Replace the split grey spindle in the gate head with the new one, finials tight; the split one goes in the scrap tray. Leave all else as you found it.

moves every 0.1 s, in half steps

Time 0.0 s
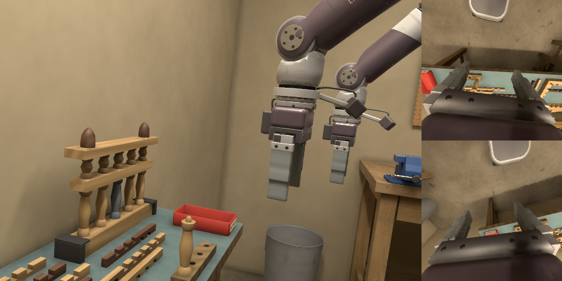C507 R581541455500600500459500409094e627441426 L533533389500600500459500409094e580443350

R501498498 L501498498
hold
R501500498 L501500498
Re496494502 Le498494503
Re494488505 Le495488504
Re491484506 Le494484505
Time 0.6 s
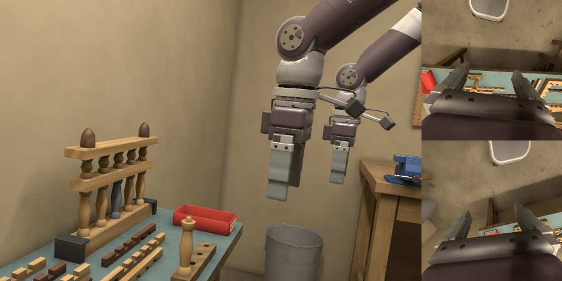C507 R581541455500600500459499409094e626440426 L533533389500600500459500409094e579442350

Re490484507 Le494484505
Re487482508 Le492482507
Re486480509 Le491480508
R501500498e482478511 Le490478510
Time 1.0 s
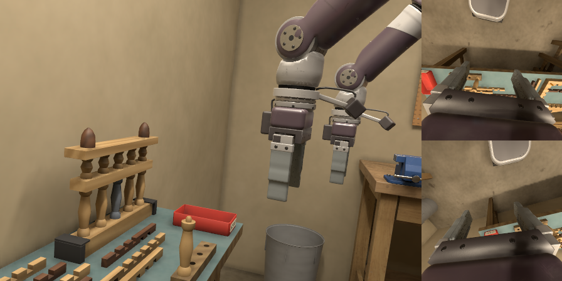C507 R581541455500600499459500409094e623436428 L533533389500600500459500409094e578438352

Re481476513 Le487476511
R501500498e479476515 Le486474512
Re477474515 L504500498e485472514
Re475474517 Le485472514
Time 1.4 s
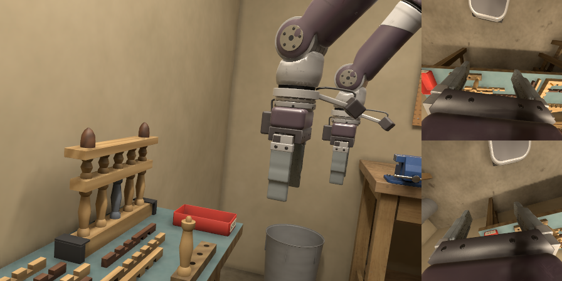C507 R581541455500600500459500409094e619431431 L533533389500600500459500409094e575433354

Re475474517 Le482472514
R501500498e474476518 Le482474514
Re474476518 Le482474514
Re474478518 Le482476514
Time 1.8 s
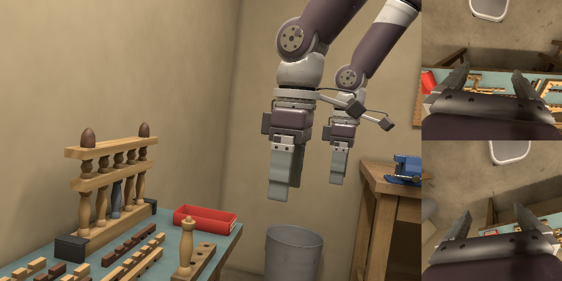C507 R581541455500600499459500409094e613426435 L533534389500600500459500409094e571427358

Re475480517 Le482476514
Re475482517 Le482478514
Re475484517 Le482480514
Re475486517 L502498497e483482513
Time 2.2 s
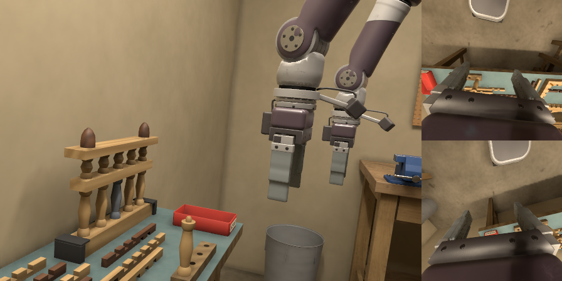C507 R581541455500600500458500409094e608422438 L533534390500600500459500409094e567423361

Re477486515 Le483482513
Re479488515 Le483482513
Re479488515 Le485484514
Re479490515 Le485486514
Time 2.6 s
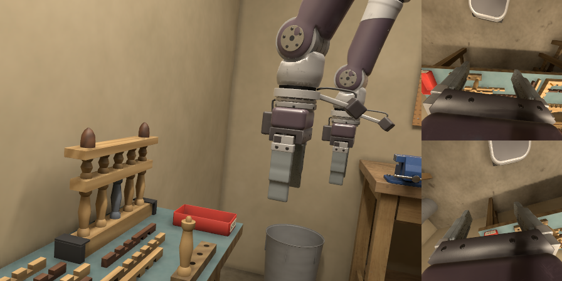C507 R581541455500600500458500409094e603419441 L533534389500600500459500409094e564419364

R502500497e479492515 Le486486512
Re481492513 Le483486513
Re481492513 Le483486513
Re481492513 Le483488513
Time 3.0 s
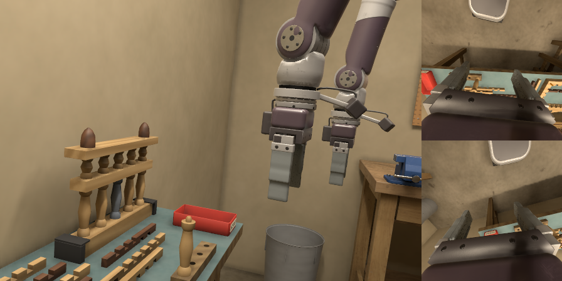C507 R581541455500600500458500409094e599418444 L533534389500600500459500409094e561416366

Re482492514 Le485488511
Re483494513 Le486488512
Re483494513 L502496497e487490511
Re485494511 Le488490509
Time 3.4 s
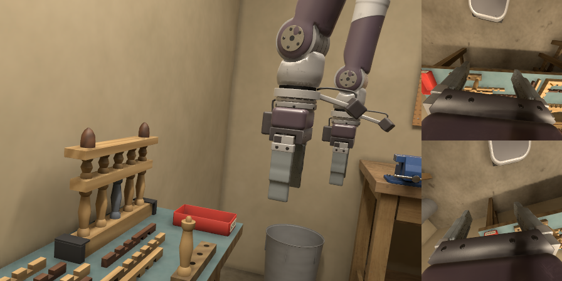C507 R581541455500600500458500409094e595416447 L533533389500600500459500409094e558414369

Re486494509 Le488492509
Re488496509 Le488492509
R501496498499500502500e490496507 Le488492509
Re490496507 Le490494507
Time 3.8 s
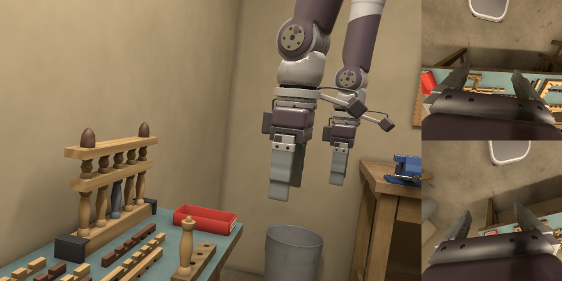C507 R581541455500600499458499409094e592415449 L533533389500600500459500409094e555412371

Re492496504 Le491494506
Re493498502 Le494496505
Re496498499 L501496498e496496502
Re498500499 Le497498500
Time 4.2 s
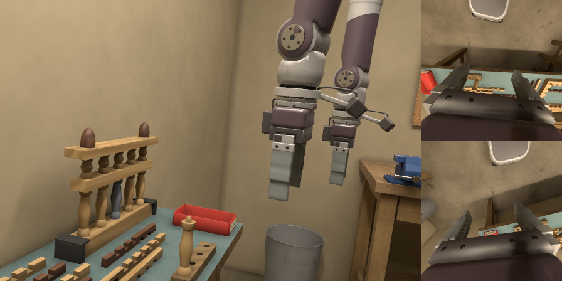C507 R581541455500600499458499409094e591415450 L533533389500600500459500409094e554412372

hold
hold
R502498497
B503498501
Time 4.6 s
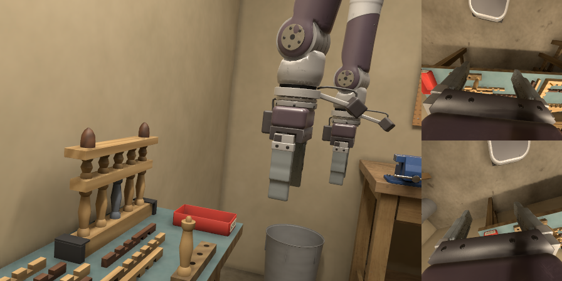C507 R581541455500600499458499409094e591415449 L533533389500600500459500409094e554412372

B510494503
B520488505
B530483507
B539478509
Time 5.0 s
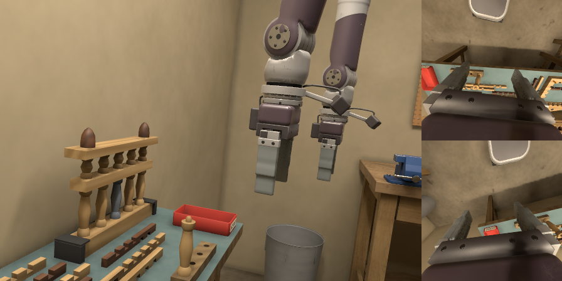C507 R576540460499600500460500408094e585415456 L529533394499600501461500408094e549412378

B545474511
B551470513
B556468514
B559467514
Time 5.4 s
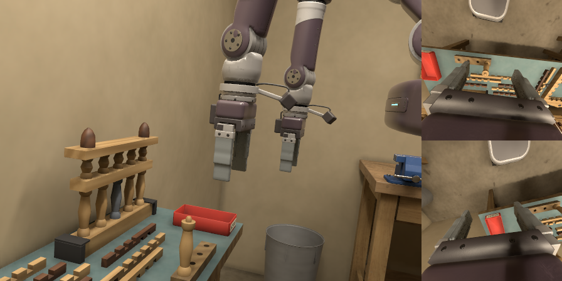C507 R555541481500600499463499407094e567415474 L510533413500600500464500407094e534412395

B560466515
B560466515
B557468514
B553470513
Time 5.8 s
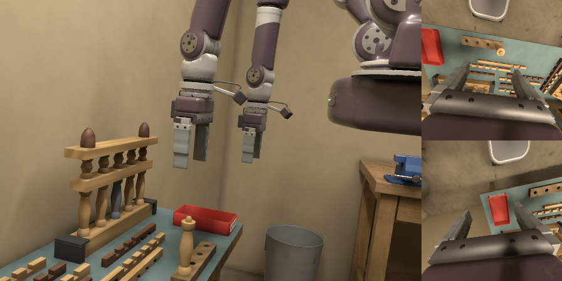C507 R532541501500600499467499405094e546415493 L491533431500600500469500405094e516412413

B548472512
B540476510
B533481508
B524487506
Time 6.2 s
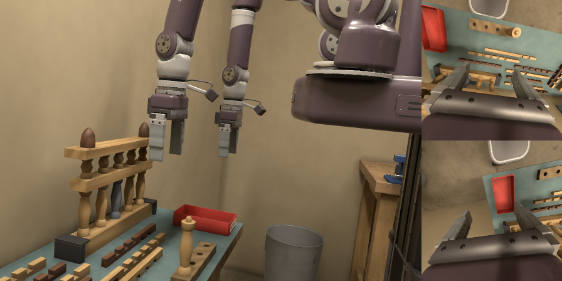C507 R518541513500600499470499405094e530415507 L478533442500600500471500404094e503411426

B515492504
hold
hold
hold
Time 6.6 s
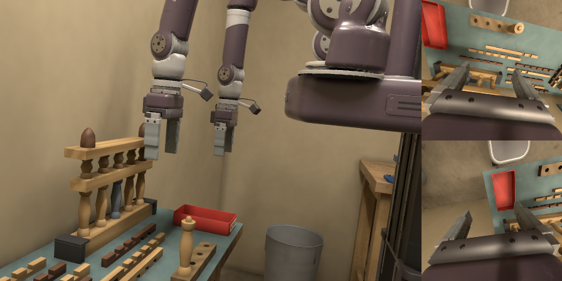C507 R516541514500600499471499404094e526415510 L477533443499600500472500404094e500411428

hold
hold
hold
L500500500
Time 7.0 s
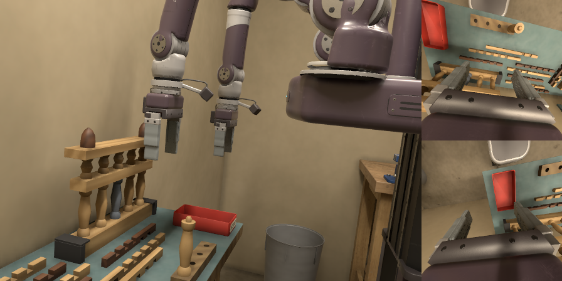C507 R515541514500600499471499404094e526415510 L476533443500600500472500404094e499412429

hold
hold
hold
R490488497500502500500 L487486501500504500500
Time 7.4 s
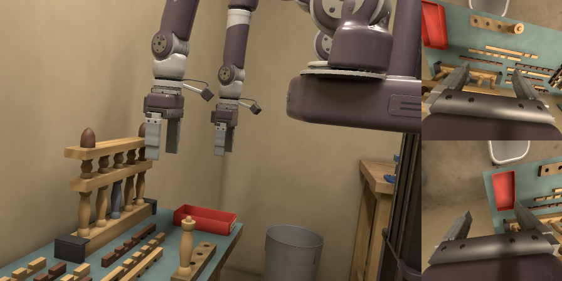C507 R516541514500600499470499404094e526415510 L477533443500600500471500404094e499411429

R471474496500504500492 L467472501500508500488
R446452495500508500500 L442450502500514500500
R426434493501512498488 L420432504500520500478
R415424490503516500500 L403430503500524500500
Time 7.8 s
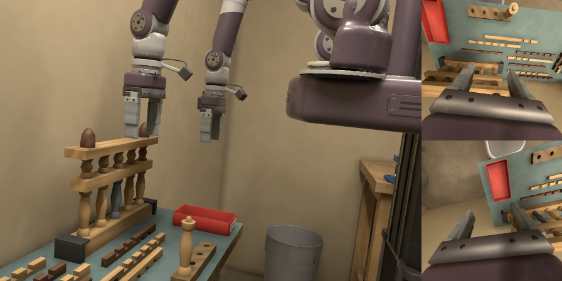C507 R503530513500600500464500407081e526409505 L463522444500600500460500408072e499408424

R409422488502516501493 L395442505500526500486
R404428489500516500500 L388464504500526500500
R398438490500516500492 L388482504500526500497
R391460489500518500500 L412494505500522500500
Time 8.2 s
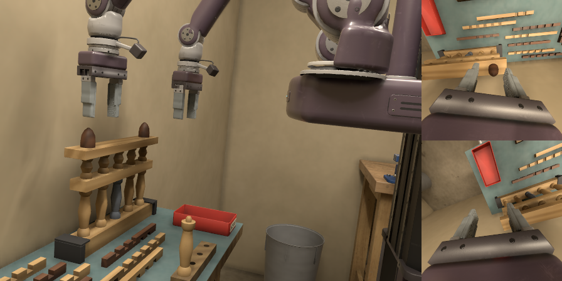C507 R482516511500600501453501412066e526405500 L440515445501600500443501418055e492415422

R388480490499518502492 L443500503499514502500
R389492488499518502500 L474500501500506503500
R398496490499518502500 L496498499500502503500
R423498490499514502500
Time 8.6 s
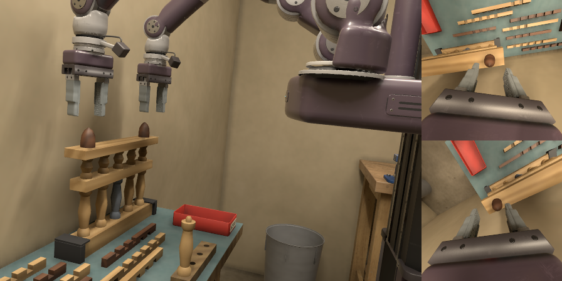C507 R459515509501600500442500419058e515415498 L434515445500600500440500420055e488420422

R450500493500508503500
R475500497
R493500500500500503497
hold
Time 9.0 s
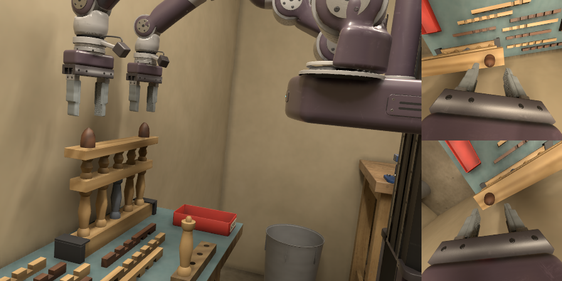C507 R454515508500600500440500420055e512420497 L434515445500600500440500420055e488420422

hold
R503498500500500500500
hold
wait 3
R504496498
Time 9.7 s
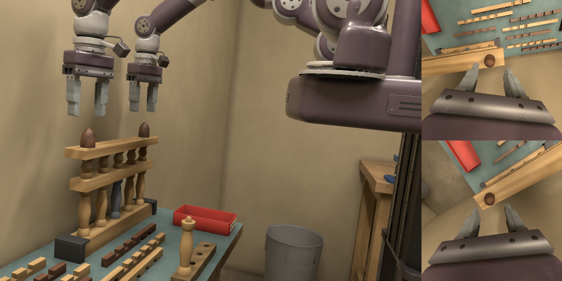C507 R454515508500600500440500420055e512420498 L434515445500600500440500420055e488420422

L503496500
hold
hold
R503498500
L504498498
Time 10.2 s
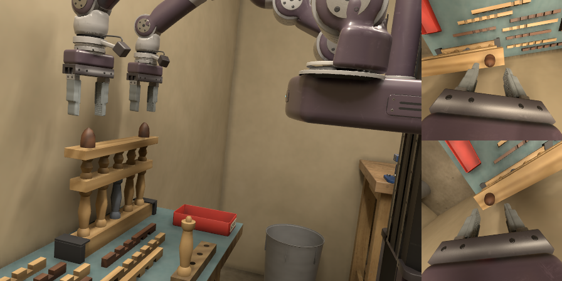C507 R454515508500600500440500420055e512420497 L434515445500600500440500420055e488420422

hold
hold
L503498500
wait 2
R503506500500522500493 L503504500500520500492
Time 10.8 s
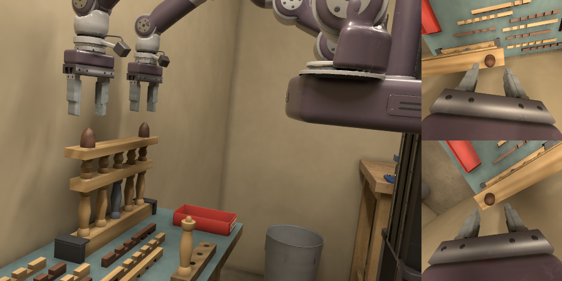C507 R454515508500600500439500421052e512420497 L434515445500600500439500421054e489420422

R506514499500548500492 L504510501500546500491
R507524500500574500500 L503516502501572498500
R507530500499592502500 L503520502503592500500
R508534499499604502500 L503522502502602501500
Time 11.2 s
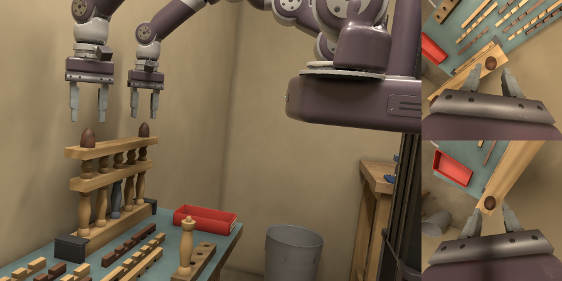C507 R455519508500600500409500458047e511422498 L435518445501600501410501457046e487422422

R508534499500606500500 L503520502502604501500
R508532499500604500500 L504520501500602500500
R506530499502604501500 L504522501502602501500
R506530499502604501500 L504524501502602501500
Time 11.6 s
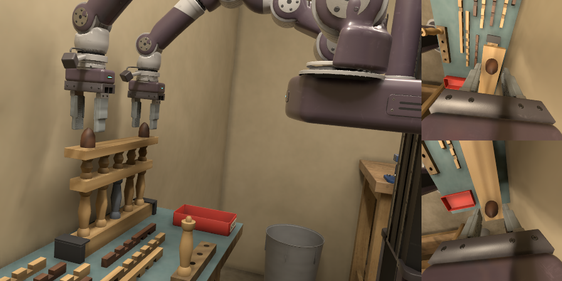C507 R456528508500600500409500542047e509426498 L435524446500600501408500540046e486425423

R504528498500598500500 L504526501502602501500
R503522500500578500500 L503526500502600501500
R503516500500558500500 L502526501502596501500
R503508500502532501500 L503520500499578502500
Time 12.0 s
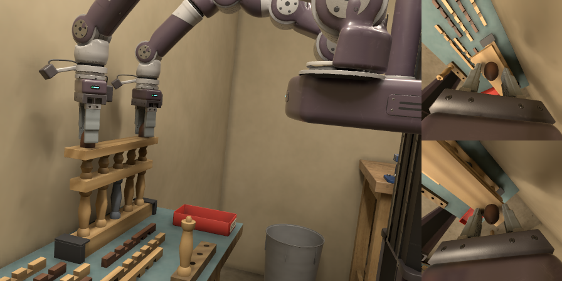C507 R456532508501600499442501582047e508430499 L435530446500600501455500590046e485428424

R501500498502512501460 L504516498499558502460
R501498498500500500460 L503506500502530501460
R503498500500498500465 L501502498502510501468
hold
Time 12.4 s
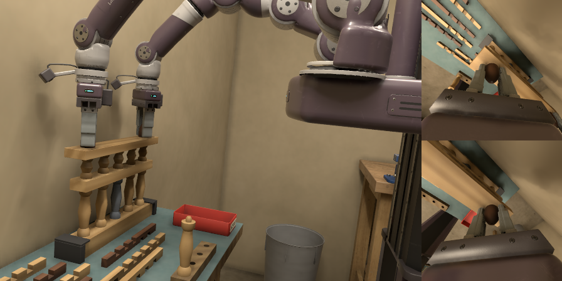C507 R456533508500600500444500583031e508430499 L435531446500600500474500597031e485430424

R503498500500496500500 L502500501500498500500
R503498500500482500500 L502500501500482500500
R503498500500460500500 L502500501500460500500
R503498500500424500500 L503500500500422500500
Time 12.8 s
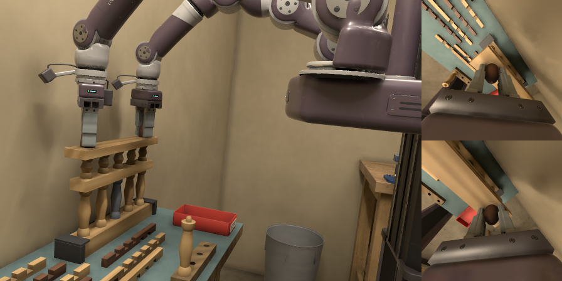C507 R456533508500600500429500571031e508430499 L435531446500600500456500590031e485430424

R503498500500392500500 L503500500500392500500
R503498500498376499500 L503500500500376500500
R503498500498376499500 L503500500500374500500
R503498500500378500500 L503500500498374499500
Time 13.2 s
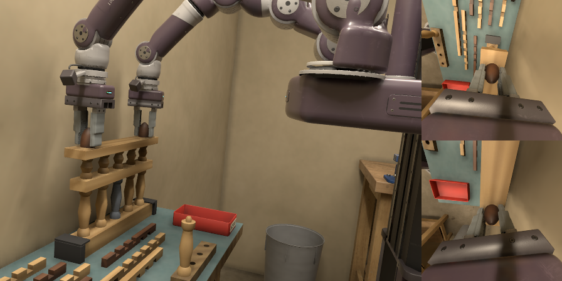C507 R456532508500600500400500490031e508430499 L435531446500600501403499524030e485430424

R503498500500378500500 L503500500498376499500
R503498500498378499500 L503500500498376499500
R503498500498376499500 L503500500498376499500
R503498500500376500500 L503500500498376499500
